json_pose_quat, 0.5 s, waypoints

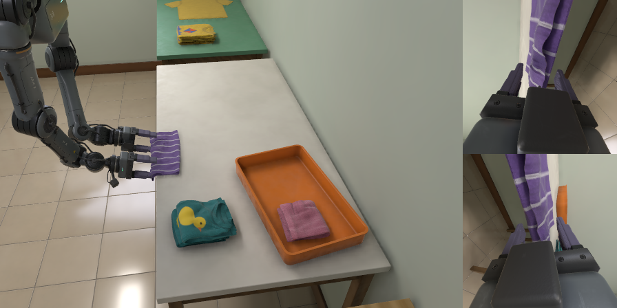R 293 -90 2, 97 0 -26, 26 0 97, 66. L 291 75 1, 97 0 -26, -26 0 -97, 66. Base. Camera 425 -1186 933, 12 77 -63, 99 -15 0
{"right": {"position": [0.293, -0.090, 0.002], "rotation": [0.431, 0.560, 0.561, 0.432], "gripper": 0.066}, "left": {"position": [0.291, 0.075, 0.001], "rotation": [0.431, -0.562, 0.561, -0.429], "gripper": 0.066}, "base": [0.000, 0.000, 0.000]}

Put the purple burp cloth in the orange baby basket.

{"right": {"position": [0.303, -0.089, 0.001], "rotation": [0.430, 0.560, 0.561, 0.432]}, "left": {"position": [0.302, 0.075, 0.002]}}
